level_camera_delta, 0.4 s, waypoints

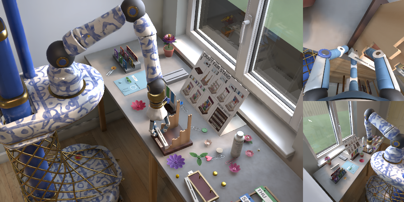R 32 1280 1163, 4 99 -10, 45 -11 -88, 26, tips 0 -23 147, 17 10 147, -17 11 147. Base. Camera 1320, 0 69 73, 100 0 0

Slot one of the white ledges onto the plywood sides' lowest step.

R500483500500502500516t500495500i508504500m493503500 B500500500
